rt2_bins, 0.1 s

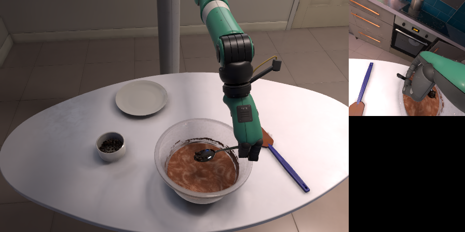R 814 -378 157, -8 21 -98, 83 -53 -18, 0, tips 24 44 134, 28 68 135, 9 54 84. Camera 1110 -813 787, -57 39 -72, 57 82 0

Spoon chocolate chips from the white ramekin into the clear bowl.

0 127 127 126 138 121 128 255 128 128 128 128 128 128 128 128 128
